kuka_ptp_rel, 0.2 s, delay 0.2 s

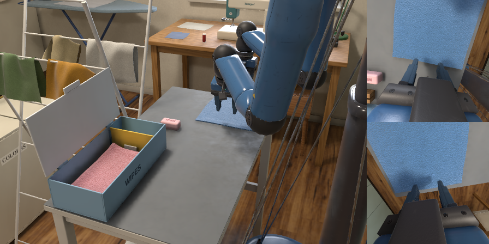R joints 34 -10 120 1 -109 -124, 317 -373 75, 1 1 -100, 100 0 1, 50. L joints -54 7 99 9 -92 -35, 319 -171 74, 2 -29 -96, -100 0 -2, 50. Torso joints 745. Base. Camera -4 1001 679, 34 -81 -48, -92 -38 -1

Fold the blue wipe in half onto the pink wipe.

R: PTP_REL {A1 0.32, A2 0.07, A3 -0.01, A4 0.03, A5 -0.07, A6 -0.31}
L: PTP_REL {A1 -0.25, A2 0.09, A3 -0.12, A4 -0.09, A5 0.05, A6 0.23}
